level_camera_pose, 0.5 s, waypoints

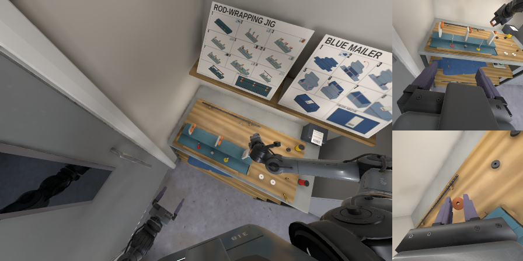R 365 799 266, 34 71 62, 46 45 -77, 28. L -111 756 -49, 47 42 78, 86 0 -52, 94. Base. Camera 957, 0 93 36, 100 0 0
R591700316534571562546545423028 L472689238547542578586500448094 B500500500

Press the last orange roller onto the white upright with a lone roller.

R588692293497562578512578439017 L472689238547542578586500449094
